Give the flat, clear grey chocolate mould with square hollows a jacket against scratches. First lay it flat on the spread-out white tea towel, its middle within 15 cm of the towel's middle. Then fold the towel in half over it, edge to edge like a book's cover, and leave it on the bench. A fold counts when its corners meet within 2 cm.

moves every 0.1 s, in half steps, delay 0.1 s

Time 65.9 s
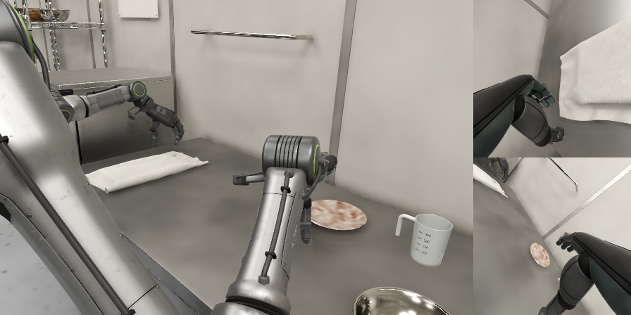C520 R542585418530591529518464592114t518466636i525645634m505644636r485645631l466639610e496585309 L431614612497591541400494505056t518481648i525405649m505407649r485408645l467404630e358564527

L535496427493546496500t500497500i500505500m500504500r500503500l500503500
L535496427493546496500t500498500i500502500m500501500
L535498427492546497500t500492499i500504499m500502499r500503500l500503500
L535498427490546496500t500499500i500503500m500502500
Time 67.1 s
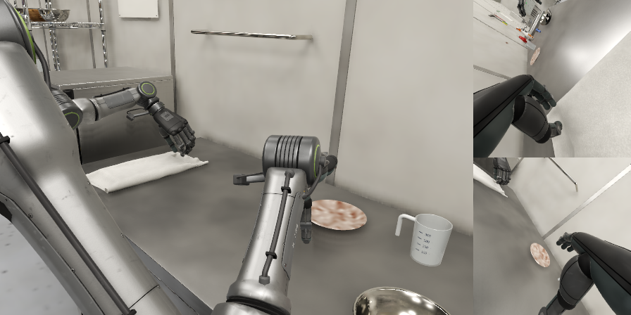C520 R542585418530591529518464592114t518466636i525645634m505644636r485645631l466639610e496585309 L448613580526594522428504569036t518470647i525417649m505414649r485414645l467411630e366565524

hold
L499498496500502500500
hold
L499498499
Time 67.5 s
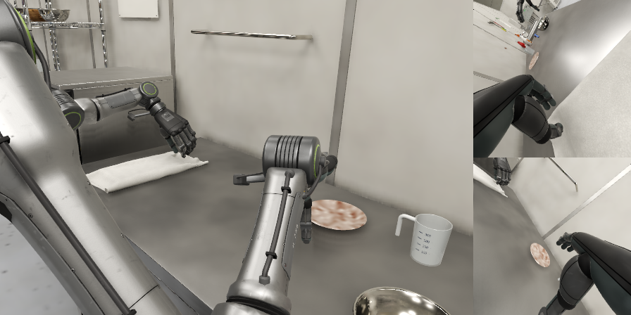C520 R542585418530591529518464592114t518466636i525645634m505644636r485645631l466639610e496585309 L449613578528594521431505572041t518474648i525415649m505415649r485414645l467411630e367565524

L499498499
L499506499
L497516497
L497524497
L497526497
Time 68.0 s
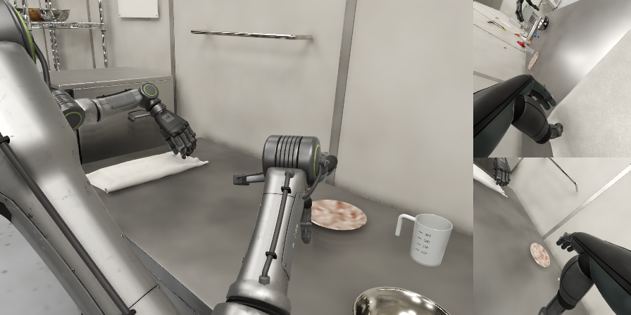C520 R542585418530591529518464592114t518466636i525645634m505644636r485645631l466639610e496585309 L449615578528594520431505572041t518474648i525415649m505415649r485414645l467411630e368565524

L497522497
L497518497
L496510499
hold
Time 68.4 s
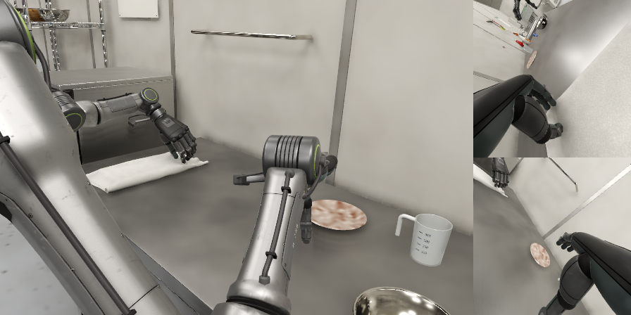C520 R542585418530591529518464592114t518466636i525645634m505644636r485645631l466639610e496585309 L449619578528594521431505572041t518473648i525415649m505415649r485414645l467411630e368566523

hold
L499504499
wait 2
Lt501499500i500501500m500501500r500502500l501502500
Lt501496500i500504500m500504500r500505500l501505500
Lr500505500l500505500
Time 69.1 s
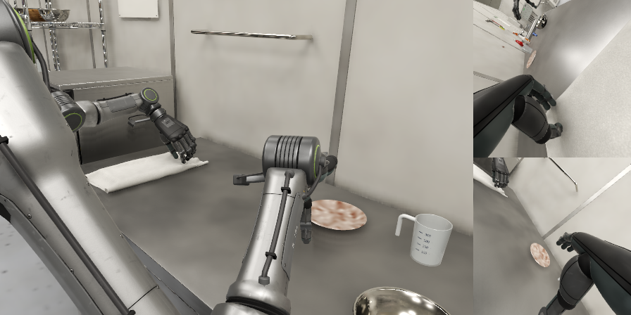C520 R542585418530591529518464592114t518466636i525645634m505644636r485645631l466639610e496585309 L449619578527594521431504572040t517473648i525415649m505415649r485415645l467412630e368566523

Li500504500m500504500r500505500l500505500
Lt501496500i500504500m500504500r500505500l500505500
Lt501496500i501504500m500504500r500505500l500505500
Lt501496500i501505500m500504500r500505500l500505500
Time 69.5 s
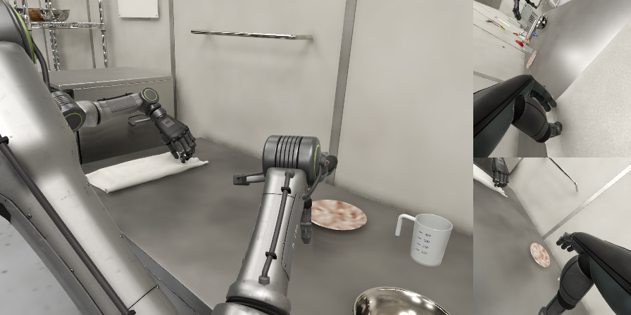C520 R542585418530591529518464592114t518466636i525645634m505644636r485645631l466639610e496585309 L449619578528594521431504572033t517470648i524419649m505420649r485422645l467419630e369566523

Lt501496500i500505500m500504500r500505500l500505500
Lt500496500i500505500m500504500r500506500l500505500
Lt500496500i500506500m500504500r500506500l500505500
Lt500496500i500507499m500504500r500506500l500505500
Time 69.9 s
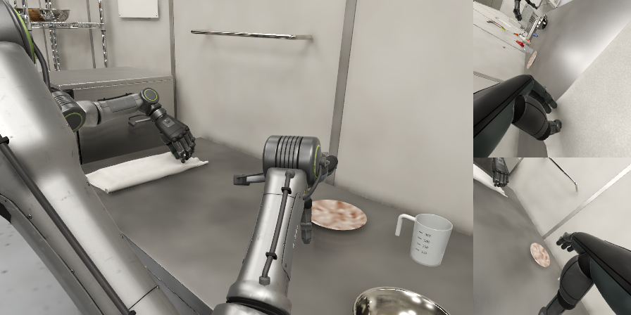C520 R542585418530591529518464592114t518466636i525645634m505644636r485645631l466639610e496585309 L450619577528594520431505572024t518466648i525422650m505426649r485428645l467425630e369566523

Lt500496500i500507499m500504500r500506500l500505500
Lt500496500i500507499m500504500r500506500l500505500
Lt500495500m500504500r500506500l500506500
Lt500495500i501505500m500504500r500506500l500506500
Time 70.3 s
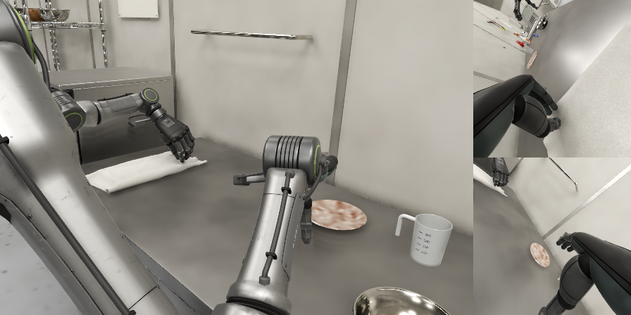C520 R542585418530591529518464592114t518466636i525645634m505644636r485645631l466639610e496585309 L450619577528594520431505572014t518461648i524428649m505431649r485436645l467432630e369565523

Lt500495500i501505500m500505500l501506500
Lt500495500i500505500m500505500l501505500
Lt500495500i500506500m500505500
Lt500495500i500506500m500505500
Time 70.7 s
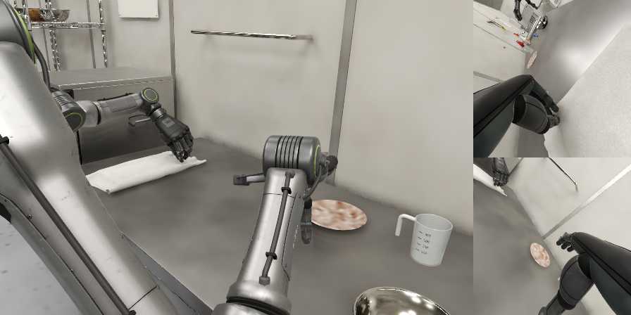C520 R542585418530591529518464592114t518466636i525645634m505644636r485645631l466639610e496585309 L450619577528594520431505572002t518454648i525433650m505437649r485442645l467439630e369565523

Lt500495500i500507499m500505500
Lt500495500i500508499
Li500504499m500501500
Lt501490497i500507498m500503499
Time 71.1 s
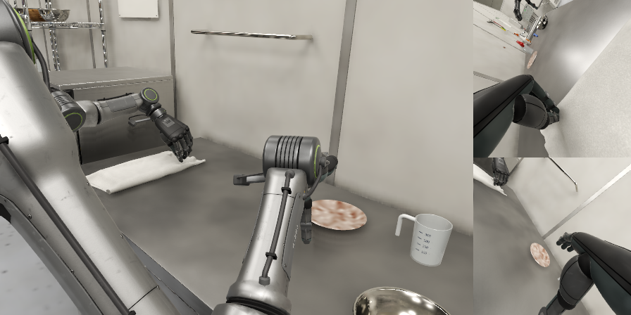C520 R542585418530591529518464592114t518466636i525645634m505644636r485645631l466639610e496585309 L450619577528594520431505572000t518451649i525437650m505441650r485442645l468441630e369565523

Lt501483493i499511496m500505497
Lt502479491i499514495m501506497
Lt502480492m501506497
hold
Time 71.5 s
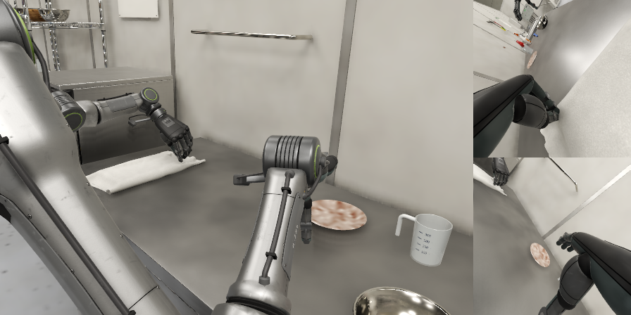C520 R542585418530591529518464592114t518466636i525645634m505644636r485645631l466639610e496585309 L450619577528594520431505572000t518448648i525438650m505442649r485442645l468441630e369565523

hold
hold
hold
hold
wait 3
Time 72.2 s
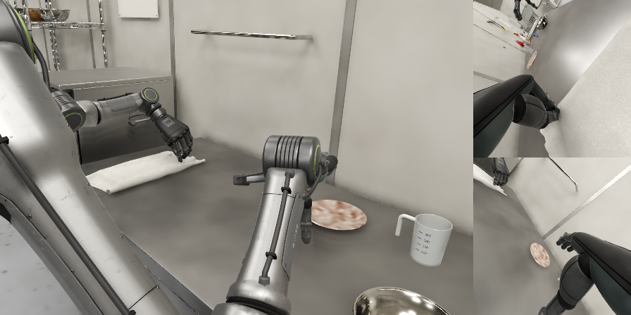C520 R542585418530591529518464592114t518466636i525645634m505644636r485645631l466639610e496585309 L450619578528594520431505572000t518448648i526439650m505443649r485442645l468441630e369565523

hold
hold
hold
hold
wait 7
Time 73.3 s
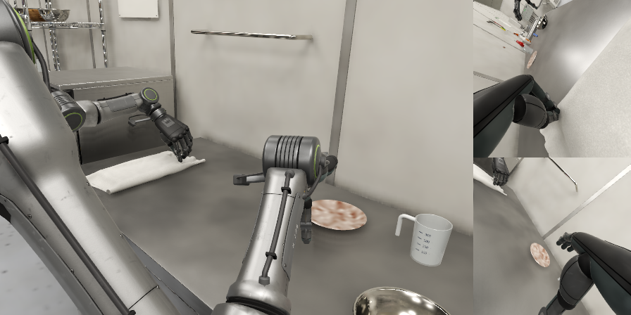C520 R542585418530591529518464592114t518466636i525645634m505644636r485645631l466639610e496585309 L450619578528594520431505572000t518448648i526439650m505443649r485442645l468441630e369565523

hold
hold
hold
hold
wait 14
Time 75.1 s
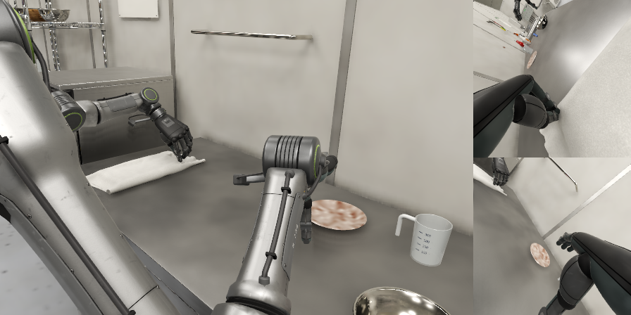C520 R542585418530591529518464592114t518466636i525645634m505644636r485645631l466639610e496585309 L450619578528594520431505572000t518448648i526439650m505443649r485442645l468441630e369565523

hold
hold
hold
hold
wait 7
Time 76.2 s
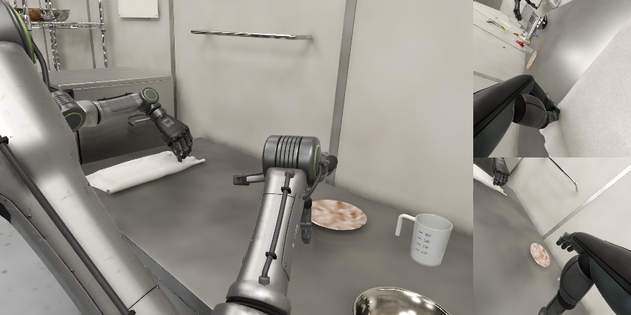C520 R542585418530591529518464592114t518466636i525645634m505644636r485645631l466639610e496585309 L450619578528594520431505572000t518448648i526439650m505443649r485442645l468441630e369565523

hold
hold
hold
hold
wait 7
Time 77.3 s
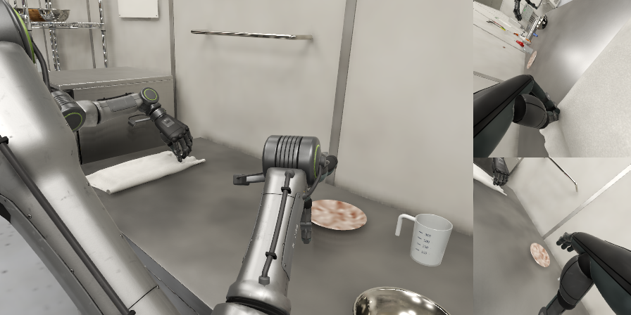C520 R542585418530591529518464592114t518466636i525645634m505644636r485645631l466639610e496585309 L450619578528594520431505572000t518448648i526439650m505443649r485442645l468441630e369565523

hold
hold
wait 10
L494494503t502482493i498511496m500504498l500499500
L489482508t501489496i499507497m500502498r500499500l500498500
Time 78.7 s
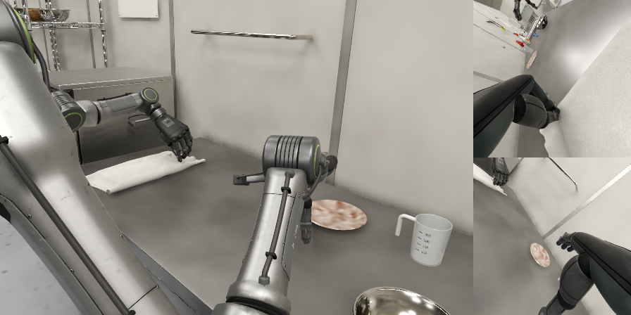C520 R542585418530591529518464592114t518466636i525645634m505644636r485645631l466639610e496585309 L450619578528594520431505572000t518448648i526439650m505443649r485442645l468441630e369565523

L479472515501498501500t501500499i499500499m500495500r500494500l500494500
L469468522503496500500t500501500m500497500r500497500l500497500
L453476532506492503500t501503500i500494501m500494501r500495500l500495500
L439486543508488503500t501498500i500498500m500499500r500499500l500499500
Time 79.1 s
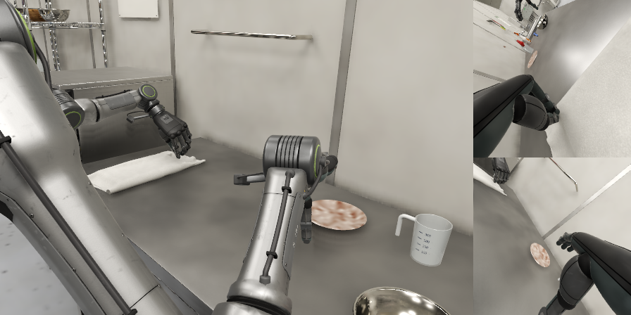C520 R542585418530591529518464592114t518466636i525645634m505644636r485645631l466639610e497585309 L447616580527594521430504571000t517452648i525440649m505439649r485438645l468436630e366564525

L427492554510486504500t501501499i500496500m500496500r500496500l500496500
L424496557510486504500t501498499i501494501m500500499r500500499l500499500
L430498554508486506500t501502499i500499498m500497500r500497500l500497500
L439500546507488504500t501505500i500491500m500494500r500494500l500494500
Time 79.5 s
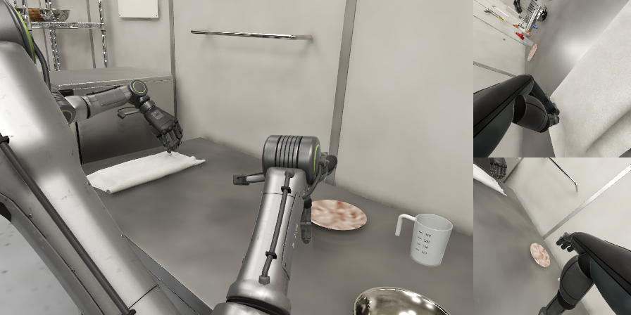C520 R542585418530591529518464592114t518466636i525645634m505644636r485645631l466639610e497585309 L436614589523593528425499566000t517454648i524440649m505436649r485435645l468433630e358564527

L457508531506492503500t501508500i500488500m500491501r500491500l500492500
L474516517504496501500t500510500i500485501m500489500r500490500l500489500
L489518506t500511500i500487500m500489500r500489500l500491500
Lt500511500i500489500m500489500r500489500l500490500
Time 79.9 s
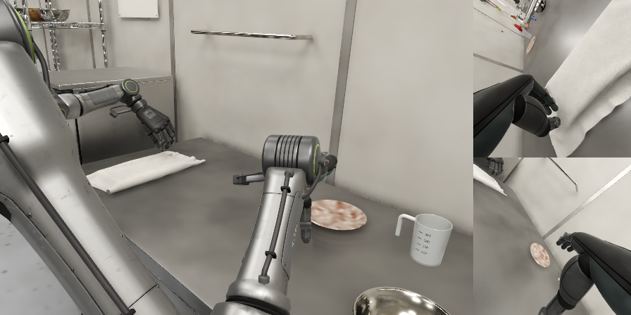C520 R542584418530591529518464592114t518466636i525645634m505644636r485645631l466639610e496585309 L427615595520593532422495562016t518461648i525428650m505427649r485427645l467424630e353562529

Lt500508500i500492500r500492500l500492500
Lm500496500
hold
hold
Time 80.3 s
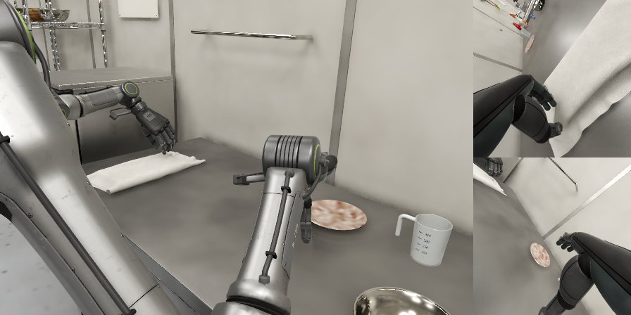C520 R542585418530591529518464592114t518466636i525645634m505644636r485645631l466639610e496585309 L427617596519593532422495562038t517472648i525416649m505416649r485415645l467413630e354563528

L501500496
L503502494
L507502490
L511500486
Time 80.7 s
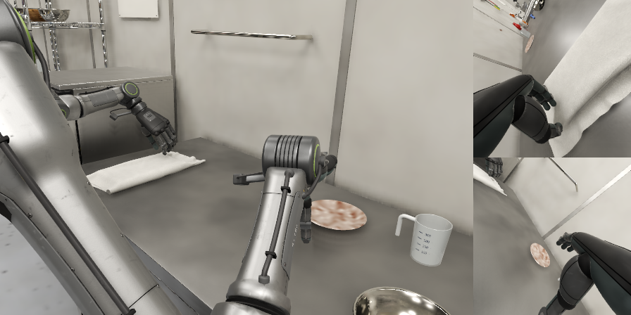C520 R542585418530591529518464592114t518466636i525645634m505644636r485645631l466639610e497585309 L427617596519593532422495562039t517473648i525416649m505416649r485415645l467413630e354563528

L516498485
L517498483
L517498483
L516498485
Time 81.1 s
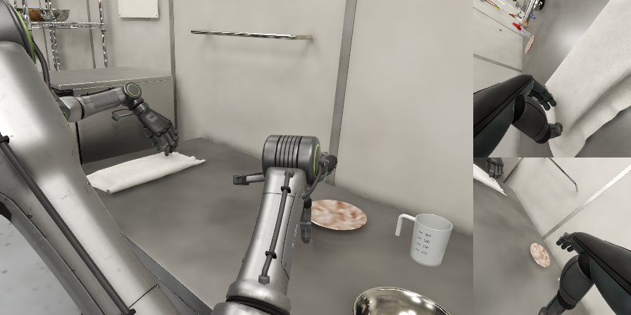C520 R542585418530591529518464592114t518466636i525645634m505644636r485645631l466639610e496585309 L430617593519593532422495562039t517473648i525416649m505416649r485415645l467413630e355564527

hold
L504498493
hold
hold
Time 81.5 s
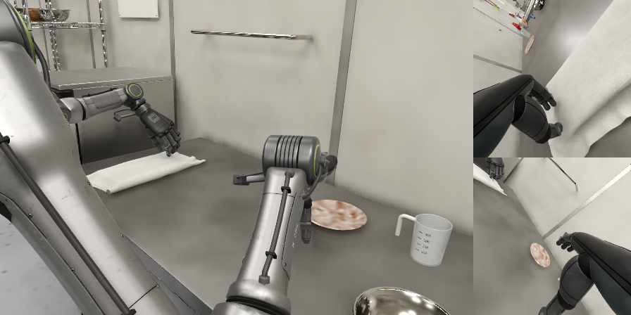C520 R542585418530591529518464592114t518466636i525645634m505644636r485645631l466639610e496585309 L432617592519593532422495562039t517473648i525416649m505416649r485415645l467413630e356565526

hold
L501498496
L506500492
L510500487
L513500485
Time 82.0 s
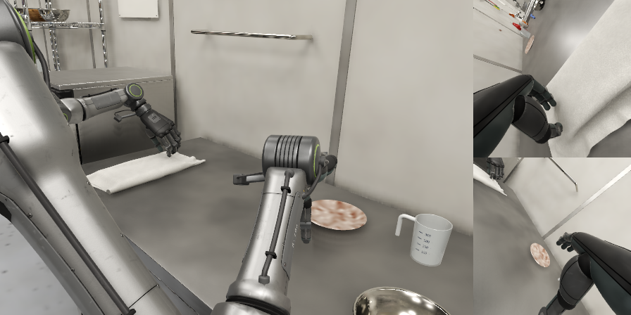C520 R542585418530591529518464592114t518466636i525645634m505644636r485645631l466639610e496585309 L433618591519593532422495562039t517473648i525416649m505416649r485415645l467413630e356565526

L514498486
L513498487
hold
L503498494
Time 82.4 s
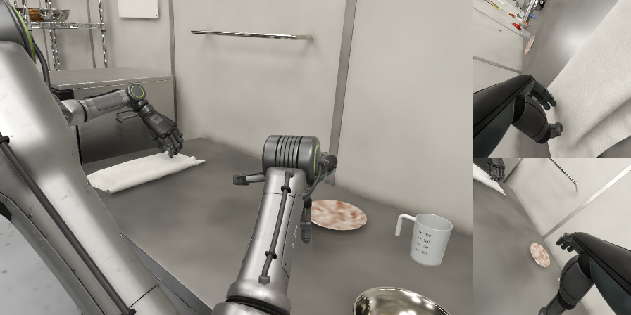C520 R542585418530591529518464592114t518466636i525645634m505644636r485645631l466639610e496585309 L435618589519593532422495562039t517473648i525416649m505416649r485415645l467413630e357567525

hold
hold
L501498496
L503498494
L506498492
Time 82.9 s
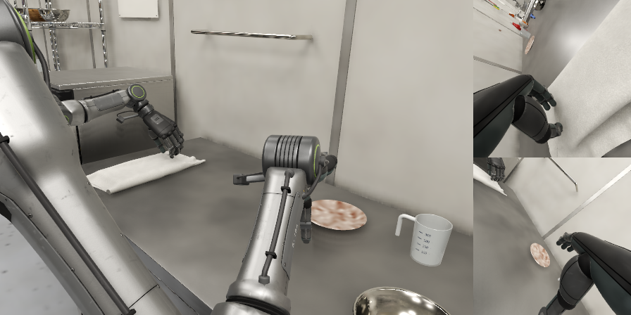C520 R542585418530591529518464592114t518466636i525645634m505644636r485645631l466639610e496585309 L436618589519593532422495562039t517473648i525416649m505416649r485415645l467413630e357567525

L506498492
L504498493
hold
hold
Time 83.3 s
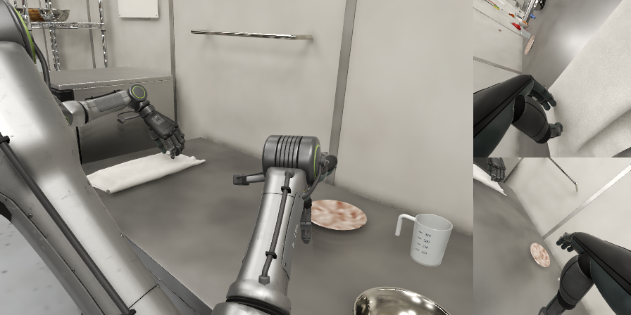C520 R542585418530591529518464592114t518466636i525645634m505644636r485645631l466639610e496585309 L437618588519593532422495562039t517473648i525416649m505416649r485415645l467413630e358568524

hold
hold
hold
L501498496
L503498494
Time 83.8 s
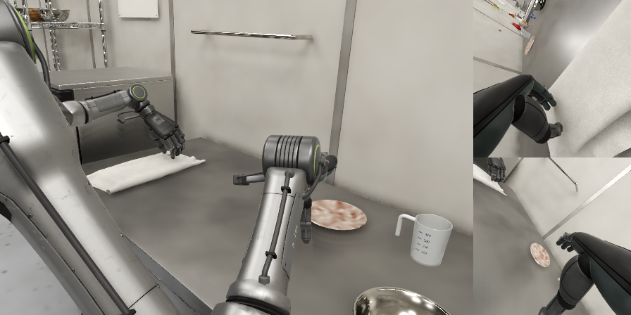C520 R542585418530591529518464592114t518466636i525645634m505644636r485645631l466639610e496585309 L437618588519593532422495562039t517473648i525416649m505416649r485415645l467413630e358568524

L506498492
L506498492
L504498493
hold
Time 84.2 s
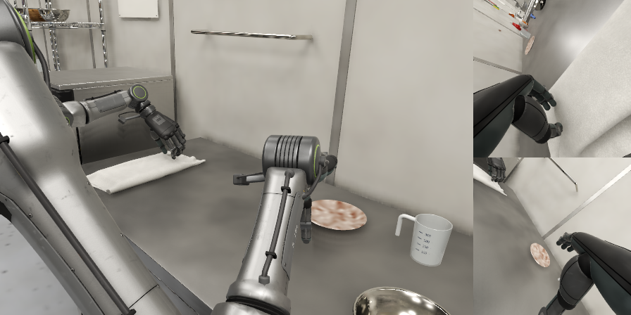C520 R542585418530591529518464592114t518466636i525645634m505644636r485645631l466639610e496585309 L438618587519593532422495562039t517473648i525416649m505416649r485415645l467413630e358568524

hold
hold
L501498496
L503500494i501500500
L506500492
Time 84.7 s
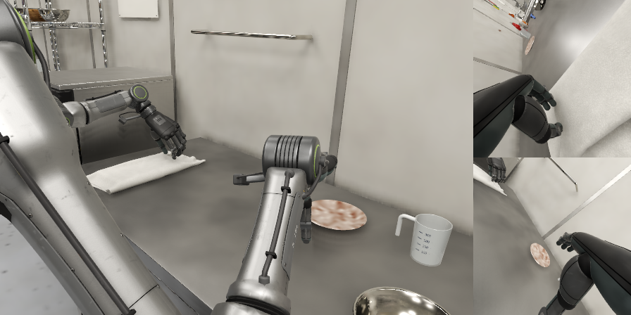C520 R542585418530591529518464592114t518466636i525645634m505644636r485645631l466639610e496585309 L438618587519593532422495562039t517473648i525416649m505416649r485415645l467413630e358568524

L506500492
L504500493i500499500
Li500498500
hold
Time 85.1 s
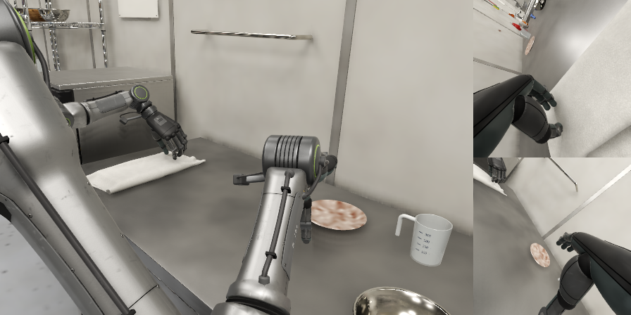C520 R542585418530591529518464592114t518466636i525645634m505644636r485645631l466639610e496585309 L439618586519593532422495562039t517473648i525417649m505416649r485415645l467413630e359569523

hold
L503498494i500497501
L507498493
L510498490
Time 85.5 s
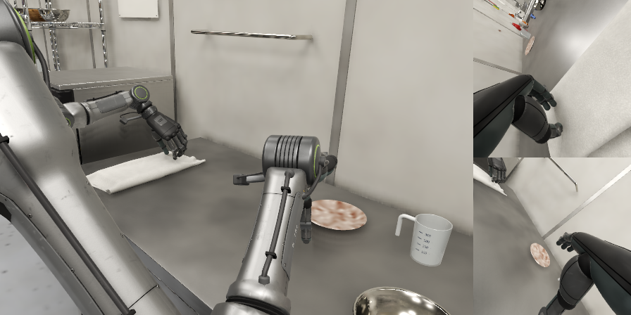C520 R542585418530591529518464592114t518466636i525645634m505644636r485645631l466639610e496585309 L440618586519593532422495562039t517473648i525417649m505416649r485415645l467413630e359569523

L510500490
L511500489i500497500
L509500489
L506498492
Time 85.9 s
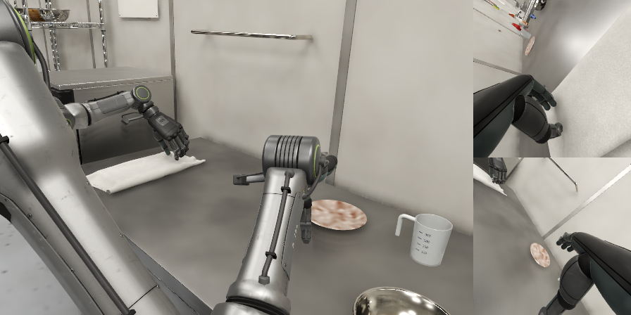C520 R542585418530591529518464592114t518466636i525645634m505644636r485645631l466639610e496585309 L442618584519593532422495562039t517473648i525416649m505416649r485415645l467413630e360569522

hold
hold
hold
Li501499501
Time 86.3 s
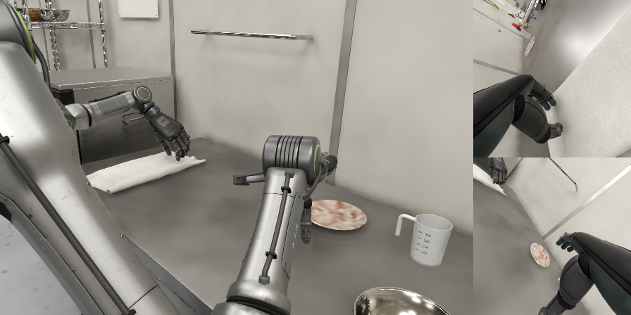C520 R542585418530591529518464592114t518466636i525645634m505644636r485645631l466639610e496585309 L443618583519593532422495562040t517473648i525415649m505416649r485415645l467413630e361570522

hold
L499500499i500500501
L497502500
hold
hold
Li501500499
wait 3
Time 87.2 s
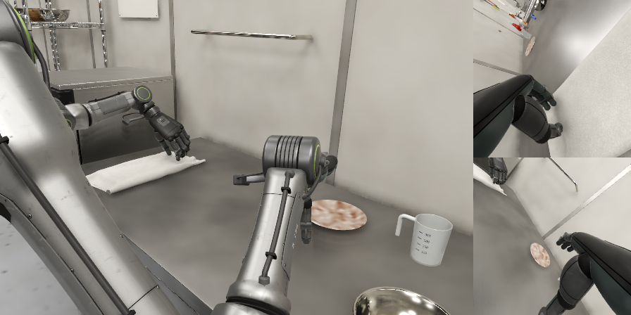C520 R542585418530591529518464592114t518466636i525645634m505644636r485645631l466639610e496585309 L443618583520593532422495562040t517473648i525415649m505416649r485415645l467413630e361570522

hold
Li500501500
L496496501t500502500i500498500m500498500r500498500l500497500
L493482504500498500500
L489470511499494501500t500503500i500497500m500497500r500497500
L486466517496486499500
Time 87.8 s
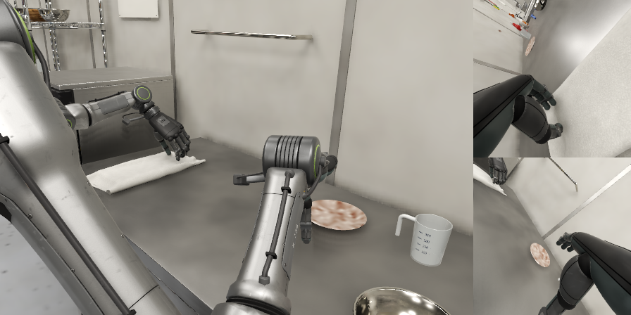C520 R542585418530591529518464592114t518466636i525645634m505644636r485645631l466639610e496585309 L442618584519593532421495562043t517474648i525414649m505414649r485414645l467410630e360570522

L483474522492478500500
L483486525487470498500
L484494530484466498500i500501500
L483500531483462497500
